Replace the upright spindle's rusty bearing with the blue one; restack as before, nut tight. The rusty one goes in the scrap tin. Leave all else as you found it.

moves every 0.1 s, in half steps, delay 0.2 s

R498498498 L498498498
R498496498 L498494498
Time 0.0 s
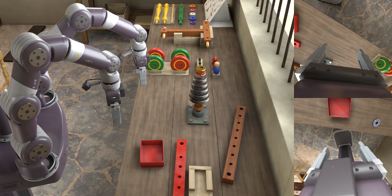C538 R464702485500600500522500402094e418609447 L485720573499600500477500597094e430629548

R498486498e500488500 L500484498e500488500
R498472498e502472502 L500472498e502474500
R498462498e502460502 L498460498e502462500
R498452498e500458500 L498452498e500456500
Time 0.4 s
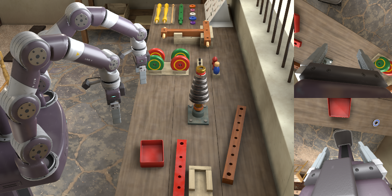C538 R464699485500600500522500402094e418606447 L486717573499600500477500597094e430626548

R498446498e498458498 L498446498e498456498
R498452498e500458498 L498452498e498458500
R498460498e502460502 L498458498e500460500
R500460498e502460502 L498460498e502460500
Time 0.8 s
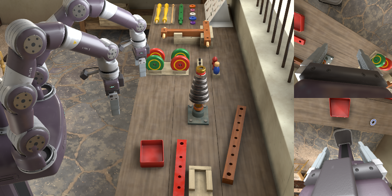C538 R464688485500600500522500402094e417597447 L486706573500600500477500597094e430616548

R500458498e502460500 L498458498e500460500
R498458498e500460500 L498456498e500460500
R496460499e500460500 L498456498e500462500
R498460498e500460502 L498460498e502462500
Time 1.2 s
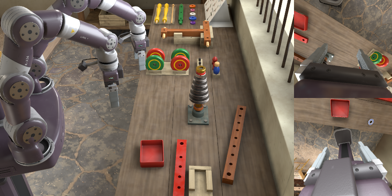C538 R464679485500600500522500402094e417588447 L486698573499600500477500597094e430607548

R498458498e502460502 L498460498e502462502
R500458498e502460500 L500458498e502460500
R498460498e502460502 L500458498e502460500
R498460498e502460502 L498460498e502460502
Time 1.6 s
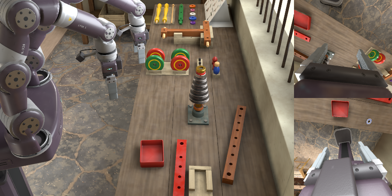C538 R464670485500600500522500402094e417579447 L486689573499600500477500597094e430598548

R498464498e504460503 L498464498e502462502
R498476498e504468503 L498476498e504472501
L498488498
hold
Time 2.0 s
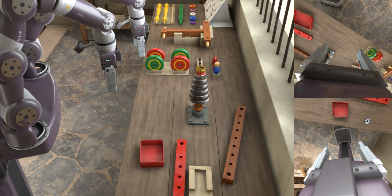C538 R464663485500600500522500402094e418571447 L486682573499600500477500597094e430590548

hold
hold
R498496498
hold
B502503499
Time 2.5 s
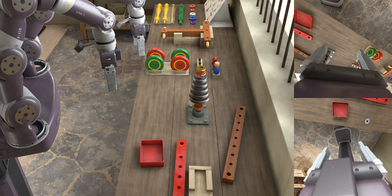C538 R464663485500600500522500402094e418570447 L485682573499600500477500597094e430590548

B505510496
L500498502 B509518492
B513526489
B517533486
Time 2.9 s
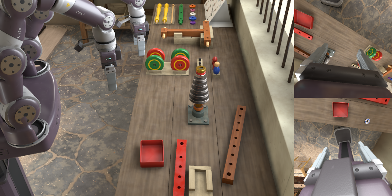C538 R465663487500600500521500402094e419570451 L488681575500600500478500598094e432590552

B521539483
B524545480
B526549478
B528553477
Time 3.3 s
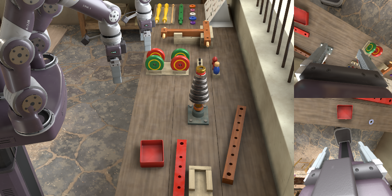C538 R470663500500600500517500401094e422570468 L496681586500600500482500598094e441590567

B531557475
B532560474
B532560474
B533562473
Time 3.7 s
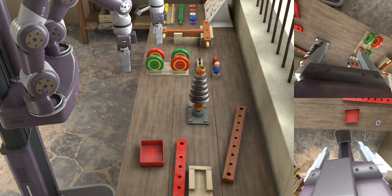C538 R479663519500600500509500400094e429570491 L511681603499600500489500599094e455590589

B532560474
B532559474
B530556476
B528553477
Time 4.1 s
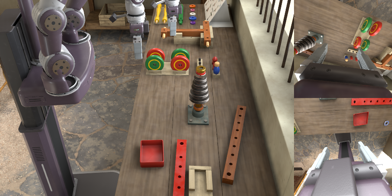C538 R490663540500600500501500400094e438570516 L529681622499600500498500600094e473590612

B526548479
B523543481
B519537484
B516532486
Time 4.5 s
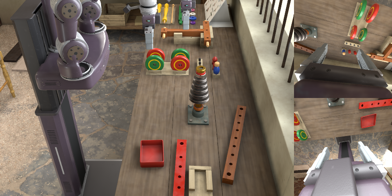C538 R501663557500600500494500400094e447570535 L546682636499600500504501600094e487590628

B513524489
B509516493
B504509497
hold
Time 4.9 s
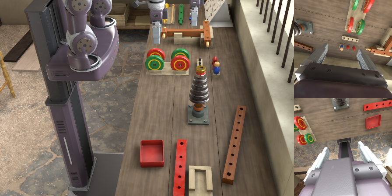C538 R508663566499600500491500400094e452570544 L556682643499600500508501600094e496590636

hold
hold
hold
hold
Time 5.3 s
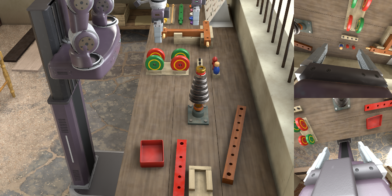C538 R508663566500600500490500400094e452570545 L556681643499600500509500600094e496590637

hold
hold
hold
hold
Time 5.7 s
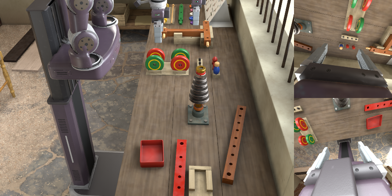C538 R509663567499600500490500400094e453570545 L557682644499600500509500600094e496590637

hold
R505504497500516500500 L507504483501510488500
R513508496500532500495 L519508465502520477500
R523514491500536500500 L522508454503520470500
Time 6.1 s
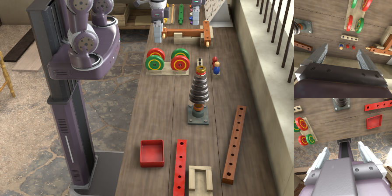C538 R509663567499600500485500401094e453571546 L557682642503600500512500599094e496590637

R532520489499538498497 L524508449503516465500
R539526488499538498500 L524508449501514464500
R541528489500538500496 L523510451500514462496
R544528490502538499500 L523514456500514462500
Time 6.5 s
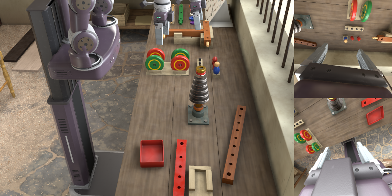C538 R515667565499600500461499408086e460573547 L562684633524597501522494597094e491587632

R544526490501536497496 L522514458499514465494
R543526488499536498500 L520516459500514462500
R542528486499536498496 L517518461499512461494
R541526489499536498500 L516518464498510463500
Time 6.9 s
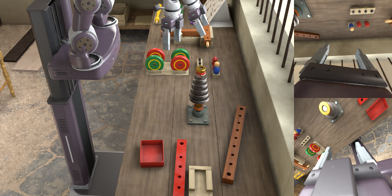C538 R525673563499600500437499422078e471578548 L568688624549587497530487594085e490588628

R541526489499538498496 L516520464498510463493
R543526488501538497500 L516522468499510461500
R543528488501536497496 L516522468499510461493
R543528488499536498500 L513524472497508461500
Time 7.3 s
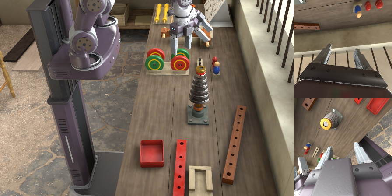C538 R534680560499600500418499443070e480584548 L572692616570571492533479592072e493594625

R543528488499536498497 L511524472497508461492
R541526489499536498500 L511524472500508462500
R541526489499536498496 L511522472499508461492
R540524490501536497500 L509522473499508461500
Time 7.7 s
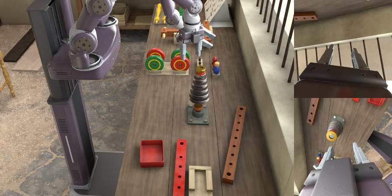C538 R544686558499600500405499468063e489591548 L575698610587548486531470590056e500607622

R536522492501538497500 L508524474500508462493
R528516493499538498500 L507522477504508463500
R518510496500534500500 L504518480510508464500
R505504497500522500500 L500510487508504479500
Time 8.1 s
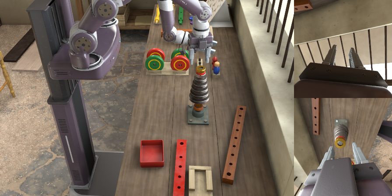C538 R553692555500600500400500496059e495598548 L578703604596522481527462588041e506625618

L498502496
R496498500
hold
hold
